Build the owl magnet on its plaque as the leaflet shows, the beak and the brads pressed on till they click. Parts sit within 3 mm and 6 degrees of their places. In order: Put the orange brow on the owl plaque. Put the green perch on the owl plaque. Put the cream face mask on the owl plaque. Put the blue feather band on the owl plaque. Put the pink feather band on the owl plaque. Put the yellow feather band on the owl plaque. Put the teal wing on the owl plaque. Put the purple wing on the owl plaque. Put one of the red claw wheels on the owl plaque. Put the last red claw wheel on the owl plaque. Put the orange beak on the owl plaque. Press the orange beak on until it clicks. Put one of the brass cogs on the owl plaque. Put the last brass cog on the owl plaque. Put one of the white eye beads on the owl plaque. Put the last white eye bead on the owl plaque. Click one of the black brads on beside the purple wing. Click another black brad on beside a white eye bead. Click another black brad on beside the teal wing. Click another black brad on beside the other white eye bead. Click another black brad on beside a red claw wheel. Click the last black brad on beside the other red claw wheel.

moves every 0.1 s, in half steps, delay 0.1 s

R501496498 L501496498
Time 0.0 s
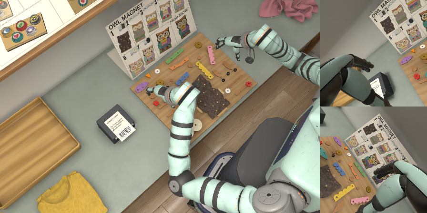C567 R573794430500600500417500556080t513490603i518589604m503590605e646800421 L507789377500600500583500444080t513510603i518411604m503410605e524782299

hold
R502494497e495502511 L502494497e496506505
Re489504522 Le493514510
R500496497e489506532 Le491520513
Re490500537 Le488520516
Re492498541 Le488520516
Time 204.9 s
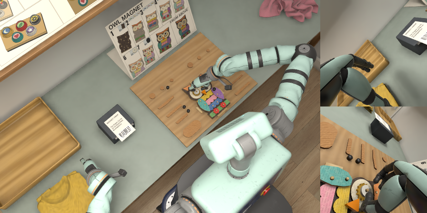C567 R547845410499600499403499477013t514521590i515558591m505537562e641778418 L447810313501600500567499426080t513510603i518411604m503410605e461772222

R453496446500436500500
R458500452500444500500
R467504461503454500500
R475512469503466500500
R484520478500476500500
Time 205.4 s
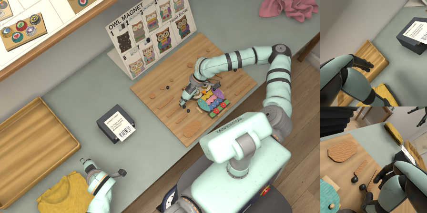C567 R535846397500600501430500428013t514521590i515558591m505537562e621791424 L447810313501600500567499426080t513510603i518411604m503410605e461772222

R492520487500486500500
R499516494
hold
hold
hold
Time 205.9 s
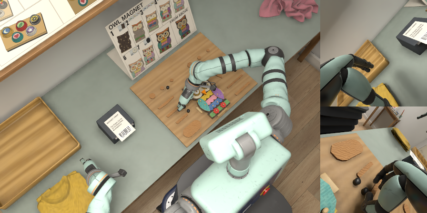C567 R534850395500600500435500424013t514521590i515558591m505537562e618794424 L447810313501600500567499426080t513510603i518411604m503410605e461772221

R500502500
R500508500500498500500
R503514500
R503518500
R503516500
R501510498
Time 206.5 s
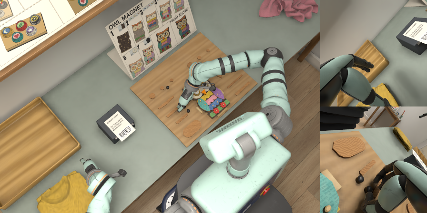C567 R533854395500600500436500424013t514521590i515558591m505537562e617796424 L447810313501600500567499426080t513510603i518411604m503410605e461772221

R501504498
hold
hold
Rt500503500i500498500
Rt500505500i500495500
hold
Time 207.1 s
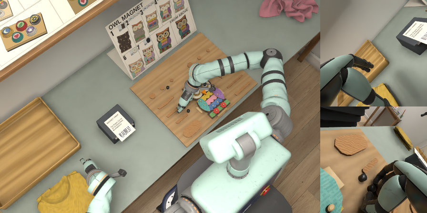C567 R533855395500600500436500424010t514524590i515556591m505537562e617797424 L447810313501600500567499426080t513510603i518411604m503410605e461772221

Ri500495500
Ri500495500
Rt500501500i500495500
Rt500499500i500499500
Rt500500499i500499499
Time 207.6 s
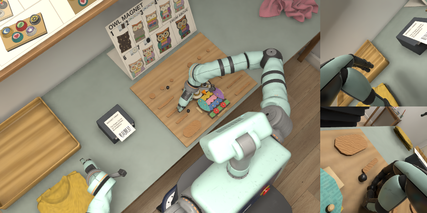C567 R533855395500600500436500424005t514526591i515550592m505537562e617797424 L447810313501600500567499426080t513510603i518411604m503410605e461772221

Rt501502498i501498498m500500497
R500492500
R501484498t501504499i501496499
R503478500m500500497
R504474501i500497499
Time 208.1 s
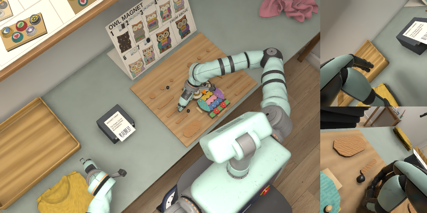C567 R533853395500600500436500424004t515527590i516549591m505537559e617796424 L447810313501600500567499426080t513510603i518411604m503410605e461772222

R516464505i500496499m500500497
R533456509t500504499
R552466513497502500500m500500498
R567480517
R564496517
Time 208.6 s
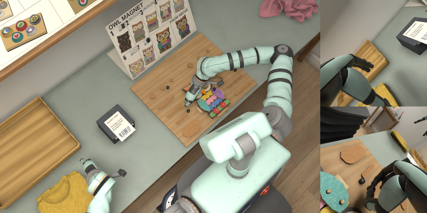C567 R542845398500600500435500424003t515527590i515549592m506537555e625789424 L447810313501600500567499426080t513510603i518411604m503410605e461772221

R549506514
R528512508501500498500
R512512504
R504506501
hold
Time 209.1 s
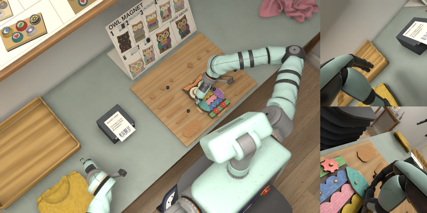C567 R551847401500600500435500424003t515527590i515549592m506537555e635786421 L447810313501600500567499426080t513510603i518411604m503410605e461772222

R501498498
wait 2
R501500498499500502500
R501504498
R500504500500500503500
R500502500
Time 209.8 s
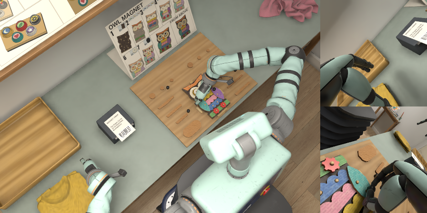C567 R551848401499600499435499424003t515527590i515549592m506537555e635787420 L447810313501600500567499426080t513510603i518411604m503410605e461772222

R501504498
R501504498
R501504498
R502504497
hold
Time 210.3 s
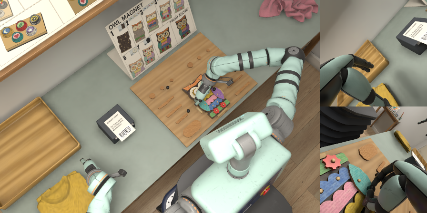C567 R551850401499600500435499424003t515527590i515549592m506537555e635788420 L447810313501600500567499426080t513510603i518411604m503410605e461772222

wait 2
Rt500505498i501494497
Rt501511495i502489493
R500504500t502517491i504484489
R500508500t502519490i503483488m500500499
R503512500i503483488
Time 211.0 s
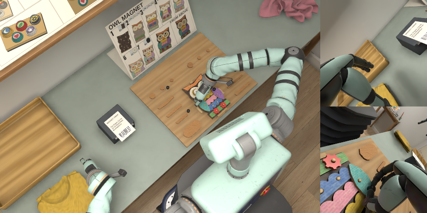C567 R551850401498600500435499424003t515527590i516549591m506537555e635788420 L447810313501600500567499426080t513510603i518411604m503410605e461772222

R503514500m500501499
R500514500m500501499
Ri504483489
R502506501
R502500501
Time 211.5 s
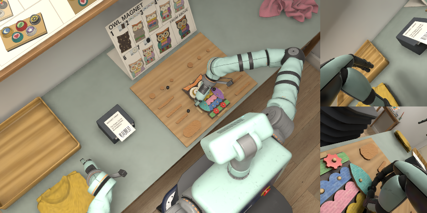C567 R551851401498600500435499424004t514526590i515548591m506538553e635788420 L447810313501600500567499426080t513510603i518411604m503410605e461772222

R500496500
R500492500
R500492500
hold
hold
hold
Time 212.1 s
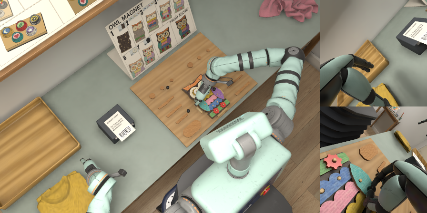C567 R551850401499600500435499424003t514527591i515548592m506538553e635788420 L447810313501600500567499426080t513510603i518411604m503410605e461772222

hold
R501498498
R501500498t502515492i503486491
Rt501505498i501495498
Rt500499500i500501500
Rt500498500
Rt500498500i500502500
Rt500498500i500503500
Rt500496500i499506500m500500501
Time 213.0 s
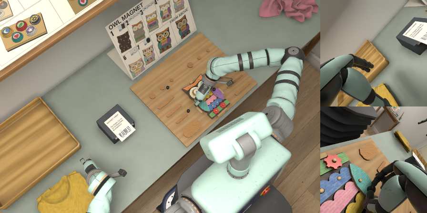C567 R551850401499600500435499424006t514525591i515550592m506538553e635788420 L447810313501600500567499426080t513510603i518411604m503410605e461772222

Rt500497500m500499504
R503498500t501500500i499503500m500498506
Rm500499506
Rm500500505
hold
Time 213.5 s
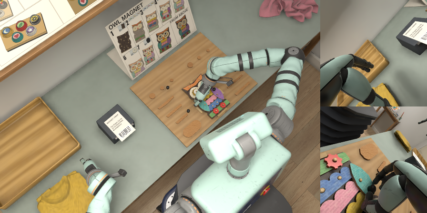C567 R551851401499600500435499424011t514523591i514556592m506536559e635788420 L447810313501600500567499426080t513510603i518411604m503410605e461772222

hold
Rm500500501
R501496498
R501488498
R497480500t500498500i500502500
R486472505
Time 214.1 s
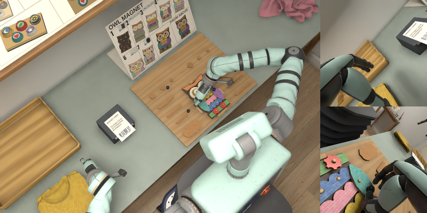C567 R551849401499600500435499424010t515523591i514556592m506537562e635788420 L447810313501600500567499426080t513510603i518411604m503410605e461772222

R472470514500496500500
R448480527500492500500e441510519
R427490538500490500500
R415494545500488500500
R412496545501488498500
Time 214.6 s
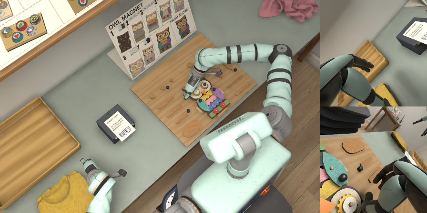C567 R537844408499600499440499420013t515522591i514558592m506537562e624789424 L447810313501600499567499426080t513510603i518411604m503410605e461772222

R419500540503488500500
R427504536503490500500
R443512527502492501500
R461520519502496501500
R480520510503498502500
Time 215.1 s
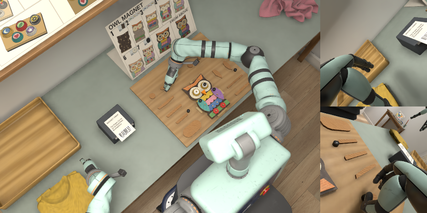C567 R517847418500600498448499414013t515521591i514558592m506537562e599795425 L447810313501600500567499426080t513510603i518411604m503410605e461773221

R494516505
R500508503
hold
hold
R504502498501500498500
R504508498
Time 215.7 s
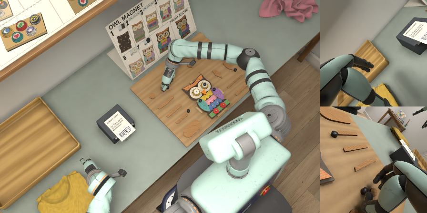C567 R515850419500600500449500414013t515521591i514558592m506537562e595797424 L447810313501600500567499426080t513510603i518411604m503410605e461773221

R503514500
R503518500
R501516498
R501512498
hold
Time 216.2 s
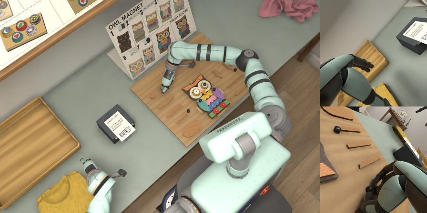C567 R515855419501600500449500414013t515521591i514558592m506537562e594800423 L447810313501600500567499426080t513510603i518411604m503410605e461773221

R503500500
Rt500503500i500497500
Rt500505500i501494500
hold
Ri501494500
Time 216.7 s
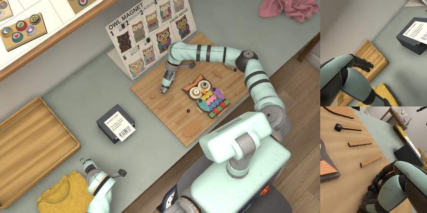C567 R515856419500600500449500414009t515524591i515555592m506537562e594800423 L447810313501600500567499426080t513510603i518411604m503410605e461773221

Ri500494500
Rt500501500i500494500
Rt500499499i500499499
Rt500502498i501497497m500500498
R503496500m500500497
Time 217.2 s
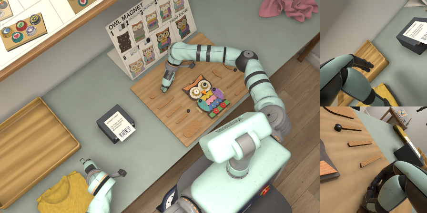C567 R515856419500600500449500414005t515525591i515549593m506537562e594800423 L447810313501600500567499426080t513510603i518411604m503410605e461773221

R501490498t501505498i501496498
R501484498m500500497
R504478498
R507474498m500500497
R521464495t500503499
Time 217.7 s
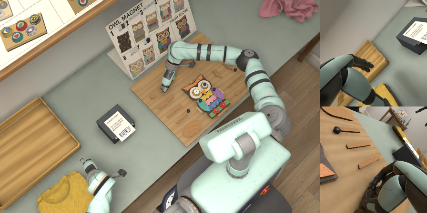C567 R515853419500600500449500414003t515526590i516548591m506537558e595799424 L447810313501600500567499426080t513510603i518411604m503410605e461773221

R542458491e541470512
R568466485m500500498
R587476479
R593488479
R590496479498502499500
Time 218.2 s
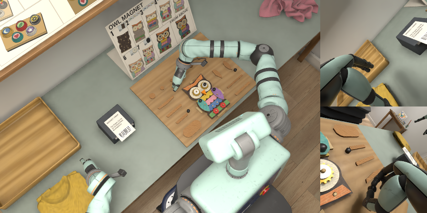C567 R529845416500600501449501414004t515526590i516548592m506537555e610792426 L447810313501600500567499426080t513510603i518411604m503410605e461773221

R573498482
R555500486
R536506492
R518508496
R507504498
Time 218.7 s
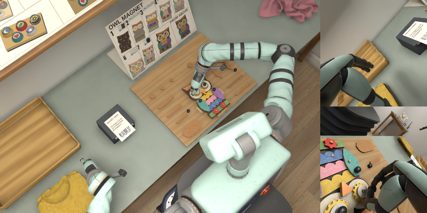C567 R546845412500600501448501415003t515526590i516548592m506537555e627788423 L447810313501600500567499426080t513510603i518411604m503410605e461773222

hold
R501498498
hold
hold
R503500500503500502500
R503504500505500504500
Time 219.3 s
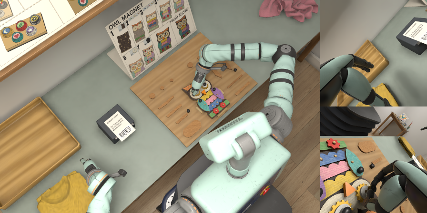C567 R547846412500600501448501415003t515526590i516548592m506537555e628789423 L447810313501600500567499426080t513510603i518411604m503410605e461773222

R503504500505500504500
R500504500505500504500
R500504500
R501504498
R501504498
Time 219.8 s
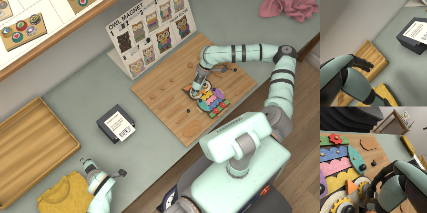C567 R547848412498600504448502415003t515526590i516548591m506537555e628789423 L447810313501600500567499426080t513510603i518411604m503410605e461773222

R503504500
hold
hold
Rt501505499i501494498m500501500
Rt502511496i502489494
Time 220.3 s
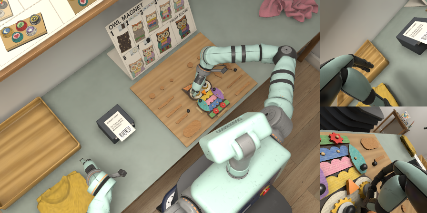C567 R547849412498600504448502415003t515526590i516549591m506537554e628790423 L447810313501600500567499426080t513510603i518411604m503410605e461773222

R503504500t502517492i503484490
R503508500t502517491i503483488m500500499
R503510500t502518490i504482488
R503512500
R503512500m500500499
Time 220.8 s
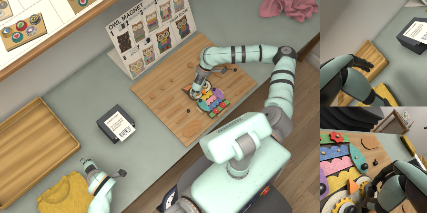C567 R547850412497600504448502415003t515527590i515548591m506537554e628790423 L447810313501600500567499426080t513510603i518411604m503410605e461773222

Rt502518491
R502506501
R502500501
R503494502503500500500
R503490500
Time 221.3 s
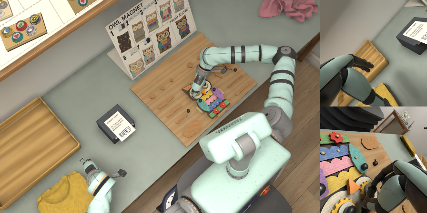C567 R547849412498600504448502415003t515527590i515548592m506537553e628790423 L447810313501600500567499426080t513510603i518411604m503410605e461773222

hold
R503492500t501518489i504481487
hold
hold
hold
R500498500
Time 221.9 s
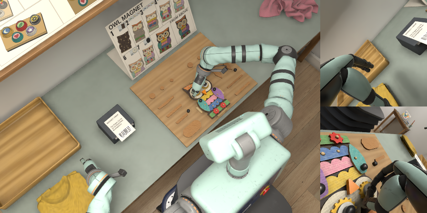C567 R547849412498600505448503415003t516527591i516548593m506537553e629790423 L447810313501600500567499426080t513510603i518411604m503410605e461773222

R500502500t501514492i503485490
Rt500505497i501495497
Rt500499500i500501500
Rt500499500
Rt500498500i500502500
Rt500498500i500503500
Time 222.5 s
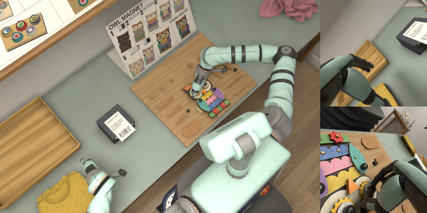C567 R547849412498600505448503415006t516525591i516549592m506537553e628790423 L447810313501600500567499426080t513510603i518411604m503410605e461773222

Rt499495501i499507500m500500501
Rt499497500m500499505
Rt499500499i499505499m500500505
Rt499503499i499501499m500500505
Ri500499500m500500505
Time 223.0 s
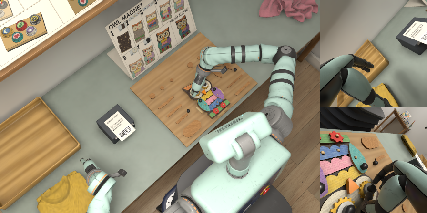C567 R547849412498600505448503415012t515522591i515556591m506537557e628790423 L447810313501600500567499426080t513510603i518411604m503410605e461773222

hold
hold
hold
R501496498
R501488498
R504478501t500497500i500503500m500500501
